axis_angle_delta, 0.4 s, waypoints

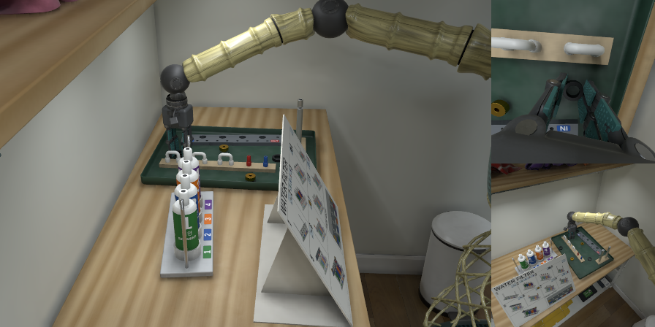R 987 -395 825, 0 0 -100, 94 -34 0, 31. Base. Camera 815 1047 1557, -2 -88 -48, -100 2 0

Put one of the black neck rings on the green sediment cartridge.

position: 0.0 0.1 0.6; rotation: 0.59 0.79 0.15 0.3; gripper: 0.0
base: 0.0 0.0 0.0
